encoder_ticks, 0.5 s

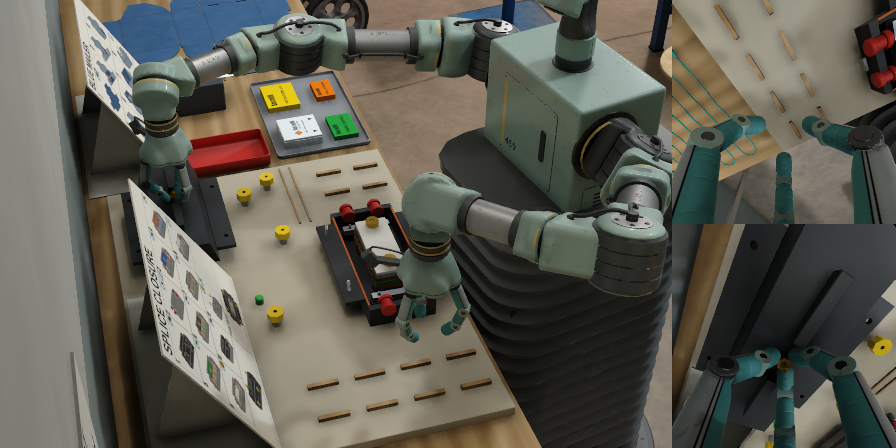R joints 98 25 -106 37 -109 107 -14, 666 -321 118, 0 0 -100, -98 17 0, 10, tips 0 -13 146, 11 8 146, -11 8 146. L joints 118 49 -111 117 -104 100 -67, 431 239 170, 0 0 -100, -17 -98 0, 44, tips 0 30 147, 26 -15 147, -26 -15 147. Torso joints 315. Base. Camera 1017 1237 1291, -31 -71 -62, -91 42 -2
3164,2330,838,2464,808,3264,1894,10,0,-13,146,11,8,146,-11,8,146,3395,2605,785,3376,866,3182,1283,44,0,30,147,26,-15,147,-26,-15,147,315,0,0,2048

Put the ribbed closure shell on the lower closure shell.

3259,2503,853,2883,779,3283,2127,0,0,2,138,-7,-3,134,7,-4,134,3395,2605,785,3375,866,3182,1282,44,0,30,147,26,-15,147,-25,-15,146,315,0,0,2048
